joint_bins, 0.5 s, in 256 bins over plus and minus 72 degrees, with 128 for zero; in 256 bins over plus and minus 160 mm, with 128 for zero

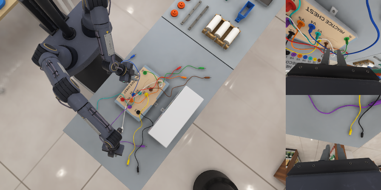R joints -2 59 -24 50 -27 57 69, 683 -398 988, 19 -43 -88, 92 40 0, 22. L joints -44 45 -11 103 -61 47 110, 505 36 1006, 50 28 -82, -50 86 -1, 22. Torso joints 576. Base. Camera 717 -156 2131, -10 12 -99, 78 62 -1

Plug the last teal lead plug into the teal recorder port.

128 128 128 128 128 128 128 51 149 123 121 120 142 134 124 51 128 128 128 128
